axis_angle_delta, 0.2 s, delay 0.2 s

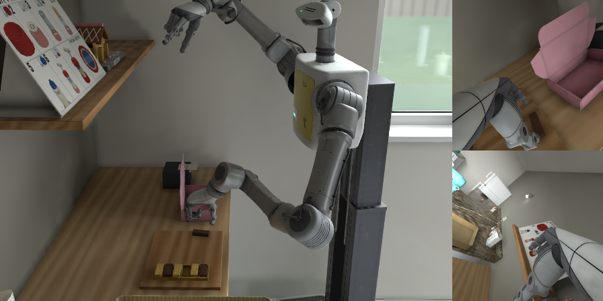R 558 99 1510, 46 14 -87, 53 75 40, 68, tips 9 -6 134, 17 108 136, 7 47 80, -10 44 72. L 499 99 913, -6 -16 -99, -94 34 0, 44, tips 12 -10 134, 16 -92 136, 7 -47 80, -11 -43 71. Base. Camera 662 1626 1784, -15 -92 -37, -99 17 -1

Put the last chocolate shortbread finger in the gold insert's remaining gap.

right position: 0.0 0.0 0.0; gripper: 6.8; thumb: 0.0 0.0 0.0; index: 0.0 0.0 0.0; middle: 0.0 0.0 0.0; ring: -0.1 -0.1 0.0
left position: 0.0 0.1 -2.6; rotation: -0.09 0.13 0.99 0.5; gripper: 4.4; thumb: 0.0 0.0 0.0; index: 0.0 0.0 0.0; middle: 0.0 0.0 0.0
